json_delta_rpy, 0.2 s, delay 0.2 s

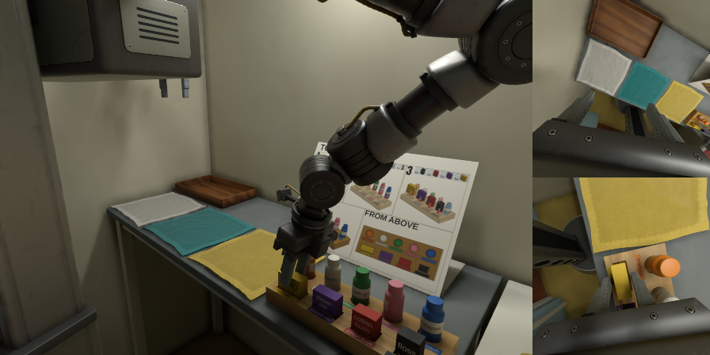R 214 -303 871, 7 26 -96, 96 -27 0, 36. L 507 261 1209, 0 0 -100, -7 -100 0, 90. Camera -291 -528 1219, 84 47 -27, 49 -87 -1

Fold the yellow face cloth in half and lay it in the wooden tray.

{"right": {"position": {"x": 4.9, "y": 12.1, "z": 12.1}, "rotation": {"roll": -1.4, "pitch": 0.6, "yaw": 0.0}}, "left": {"position": {"x": -10.7, "y": -25.4, "z": -27.3}, "rotation": {"roll": 0.1, "pitch": 0.0, "yaw": -7.6}, "grip": 0.52}}
